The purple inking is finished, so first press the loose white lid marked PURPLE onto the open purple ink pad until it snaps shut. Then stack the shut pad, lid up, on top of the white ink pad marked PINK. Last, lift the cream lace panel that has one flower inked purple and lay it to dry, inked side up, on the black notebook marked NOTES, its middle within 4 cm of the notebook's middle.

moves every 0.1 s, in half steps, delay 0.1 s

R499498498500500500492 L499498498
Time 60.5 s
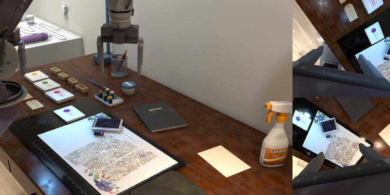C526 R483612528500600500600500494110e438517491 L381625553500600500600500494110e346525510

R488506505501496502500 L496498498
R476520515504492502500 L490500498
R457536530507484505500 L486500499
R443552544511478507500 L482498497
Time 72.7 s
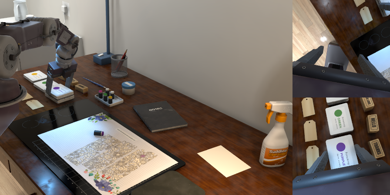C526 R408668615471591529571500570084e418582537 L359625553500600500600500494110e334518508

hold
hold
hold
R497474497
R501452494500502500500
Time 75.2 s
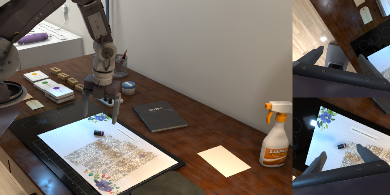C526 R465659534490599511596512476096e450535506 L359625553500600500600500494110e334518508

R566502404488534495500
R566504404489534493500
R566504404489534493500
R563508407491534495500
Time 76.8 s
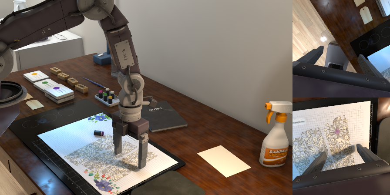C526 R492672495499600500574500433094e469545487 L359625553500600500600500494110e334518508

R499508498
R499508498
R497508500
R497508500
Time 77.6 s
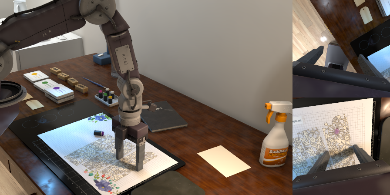C526 R492675495500600500574500433077e470548487 L359625553500600500600500494110e334518508

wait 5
R497500500
hold
hold
R499500498500500500486
hold
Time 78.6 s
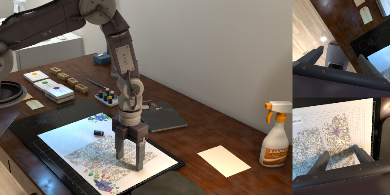C526 R492676495500600500574500433077e470548487 L359625553500600500600500494110e334518508

hold
R497500500502500499497
hold
R499500498500500500500
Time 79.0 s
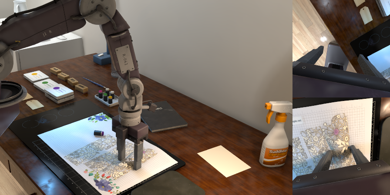C526 R492676495500600500574500433061e470548487 L359625553500600500600500494110e334518508

hold
hold
hold
R499482498500500500503
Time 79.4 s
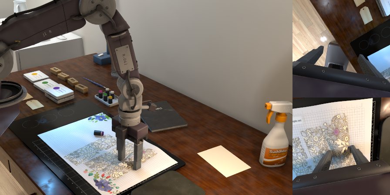C526 R492676495500600500574500433060e470548487 L359625553500600500600500494110e334518508

R500462500502500499500
R500438503506500498500
R500424510509498498500
R510432541510494497497
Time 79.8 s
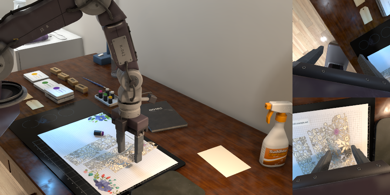C526 R492666495501600503574501433064e467542486 L359625553500600500600500494110e334518508

R521452573513490494500
R528474596515488493500
R531488604515486493500
R532496608515486493500
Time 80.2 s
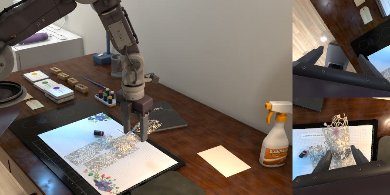C526 R497658511504599512579504439061e462536488 L359625553500600500600500494110e334518508

R532496608516486492500
R531496610517486489500
R532496608517486489503
R532496608515486490500
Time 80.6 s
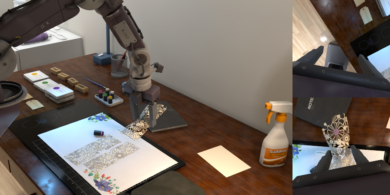C526 R504657534509597522585504448061e462541497 L359625553500600500600500494110e334518508

R532494608515486490500
R532494611517488489497
R533496610517488489500
R531500607515486487500
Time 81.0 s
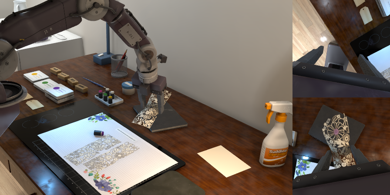C526 R511657557512594533590503456061e462550504 L359625553500600500600500494110e334518508

R529506598514488489500
R521526573511492491500
R514548545508496494500
R505560522
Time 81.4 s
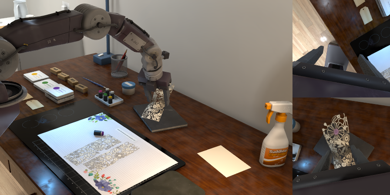C526 R516661575515590541593501464061e463566511 L359625553500600500600500494110e334518508

R502556506503498497500
R500542500
R500526497
R497512497
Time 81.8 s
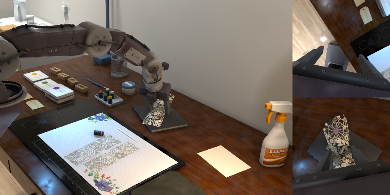C526 R517671577516589542594500465061e463579512 L359625553500600500600500494110e334518508

hold
hold
hold
R499498498500500500529
hold
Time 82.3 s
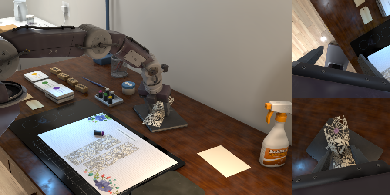C526 R517672577516589542594500465061e463580512 L359625553500600500600500494110e334518508

hold
hold
hold
hold
R497486497
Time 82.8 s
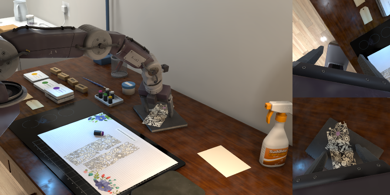C526 R517672577516589542594500465090e463581512 L359625553500600500600500494110e334518508

R497466497
R494444487497500500500
R487426469493500504500
R478422448487500506500
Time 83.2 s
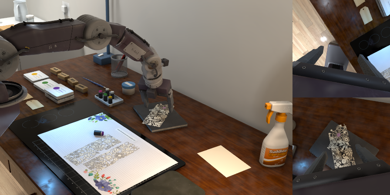C526 R516665575516590541594500465090e463573512 L359625553500600500600500494110e334518508

R470432429481500508500
R469448427478500508500
R476464442482500507500
R486478465488500505500
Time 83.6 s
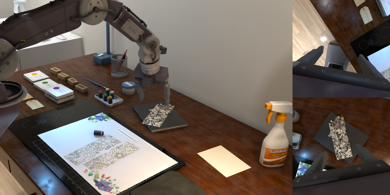C526 R511652562512595530593500464090e461554508 L359625553500600500600500494110e334518508

R493490482
hold
hold
hold
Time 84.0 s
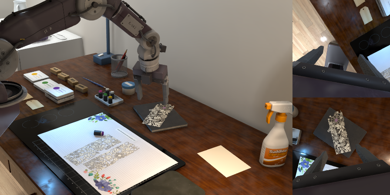C526 R510650559510596526593500464090e460551507 L359625553500600500600500494110e334518508

hold
hold
hold
hold
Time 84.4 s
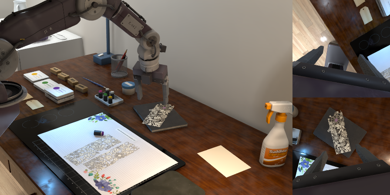C526 R510650559510596526593500464090e460551507 L359625553500600500600500494110e334518508

hold
hold
hold
hold
